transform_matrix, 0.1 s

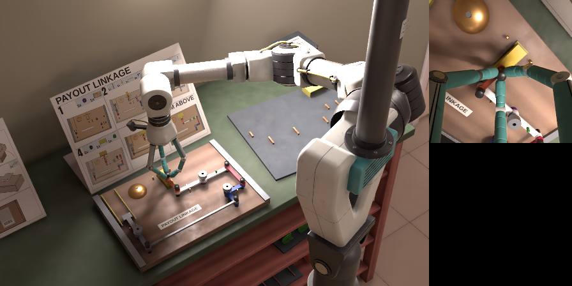R 566 -23 68, -1 0 -100, -3 -100 0, 10, tips 0 -10 199, 10 6 199, -10 6 199. Base. Camera -389 808 1395, 49 -53 -70, -76 -65 -4
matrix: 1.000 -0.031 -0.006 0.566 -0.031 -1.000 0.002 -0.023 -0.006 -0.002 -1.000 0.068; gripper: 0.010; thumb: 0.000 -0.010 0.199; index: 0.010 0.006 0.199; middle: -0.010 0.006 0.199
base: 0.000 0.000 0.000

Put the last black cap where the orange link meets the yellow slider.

matrix: 1.000 -0.031 -0.006 0.566 -0.031 -1.000 0.002 -0.023 -0.006 -0.002 -1.000 0.060; gripper: 0.000; thumb: 0.000 -0.005 0.197; index: 0.002 0.003 0.196; middle: -0.002 0.001 0.196
